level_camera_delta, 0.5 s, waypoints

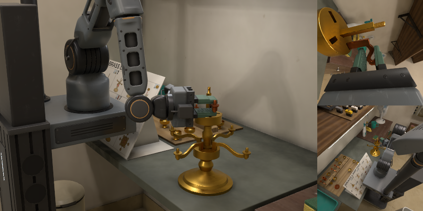R 138 282 976, 99 0 13, 1 -100 -3, 22. Base. Camera 533, 0 28 96, 100 -1 0

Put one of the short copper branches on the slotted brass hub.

R500506500500499500478 B500500500
